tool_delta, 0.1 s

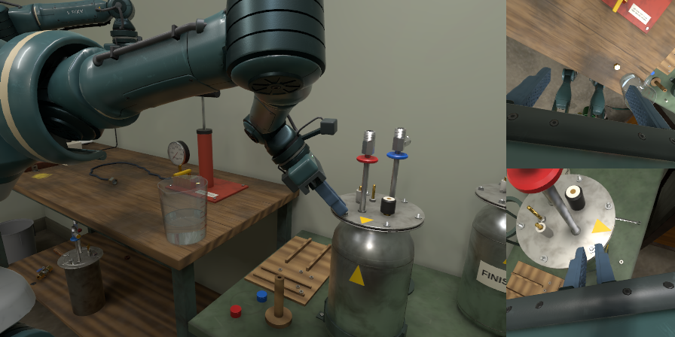R 160 247 576, 67 74 -8, -9 -2 -100, 14. L -347 56 961, 0 100 0, 95 0 -32, 110. Base. Camera 1231, 0 29 96, 100 0 0

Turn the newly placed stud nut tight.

R508506507500500500500 L500500500 B500500500
